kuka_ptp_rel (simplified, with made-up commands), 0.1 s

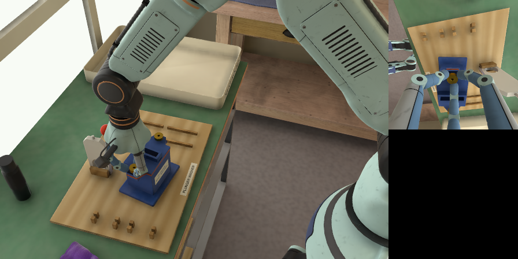R joints -21 33 104 -5 35 42, 444 180 127, 0 0 -100, 96 -29 0, 20, tips 0 -18 147, 14 9 147, -15 11 147. Torso joints 271. Base. Camera 4 525 814, 42 -55 -72, -79 -62 1

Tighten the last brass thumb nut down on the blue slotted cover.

PTP_REL {A1 -0.02, A2 0.12, A3 -0.15, A4 -0.03, A5 0.08, A6 10.31}
GRIP(3.5)
SET_thumb({thumb_x 0.0, thumb_y 2.4, thumb_z -1.6})
SET_index({index_x -2.7, index_y -1.5, index_z -1.5})
SET_middle({middle_x 3.2, middle_y -1.8, middle_z -1.4})
